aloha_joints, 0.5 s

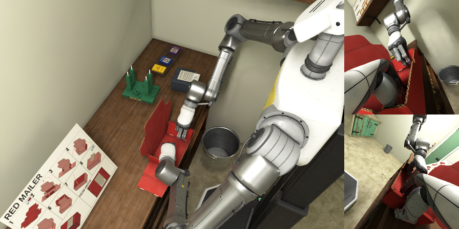R joints 52 46 -104 110 32 -16 10, 431 -57 851, 8 7 -99, -3 100 7, 31, tips 15 28 133, 26 76 135, 7 76 135, -11 44 67. L joints 21 47 -77 102 -2 -6 38, 438 75 834, 14 -31 -94, -40 85 -35, 0, tips 23 -48 87, 18 -54 135, 6 -47 80, -11 -43 71. Torso joints 901. Base. Camera 155 700 2014, 26 -56 -79, -90 -44 2
[0.369, 0.820, -1.346, 1.776, -0.031, -0.113, 0.661, 0.00, 0.023, -0.048, 0.087, 0.018, -0.054, 0.135, 0.006, -0.047, 0.080, -0.011, -0.043, 0.071, 0.909, 0.811, -1.823, 1.916, 0.557, -0.276, 0.176, 0.30, 0.015, 0.028, 0.133, 0.026, 0.076, 0.135, 0.007, 0.076, 0.135, -0.011, 0.044, 0.067, 0.901, 0.000, 0.000, 0.000]

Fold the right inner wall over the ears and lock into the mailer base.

[0.368, 0.799, -1.352, 1.744, -0.031, -0.120, 0.655, 0.00, 0.023, -0.048, 0.087, 0.016, -0.066, 0.137, 0.006, -0.047, 0.080, -0.011, -0.043, 0.071, 0.951, 0.795, -1.841, 1.932, 0.614, -0.347, 0.183, 0.12, 0.015, 0.033, 0.132, 0.025, 0.071, 0.134, 0.007, 0.070, 0.134, -0.011, 0.044, 0.067, 0.900, 0.000, 0.000, 0.000]
